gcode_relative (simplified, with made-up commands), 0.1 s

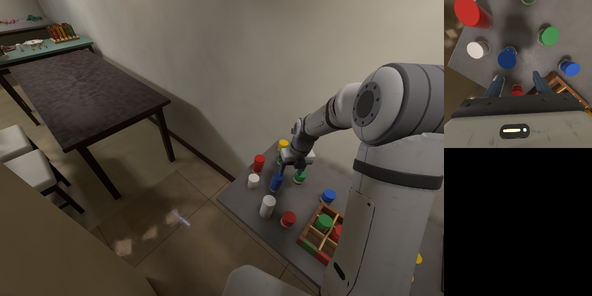R 538 135 164, 0 -1 -100, 45 -89 1, 64. Base. Camera -3 185 773, 64 30 -71, 42 -91 0

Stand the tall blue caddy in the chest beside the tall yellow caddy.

G91 G1 X2.9 Y9.9 Z-8.4
